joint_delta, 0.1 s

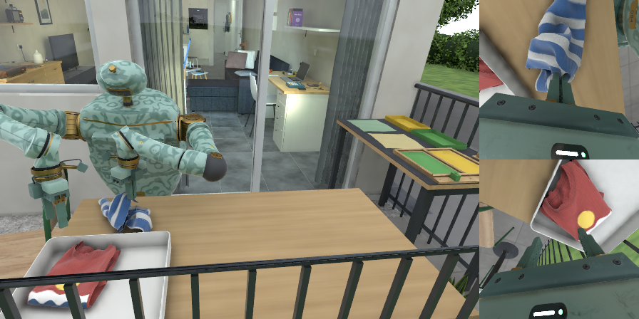R joints 133 24 -109 92 -101 91 -103, 580 -94 944, 16 3 -99, 63 77 12, 70. L joints 101 22 -75 128 137 -126 27, 374 47 889, 0 -4 -100, -84 54 -2, 3. Torso joints 176. Base. Camera 1263 360 1461, -90 6 -43, 5 100 4

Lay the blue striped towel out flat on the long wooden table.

L512503503502508504504497 B500500500
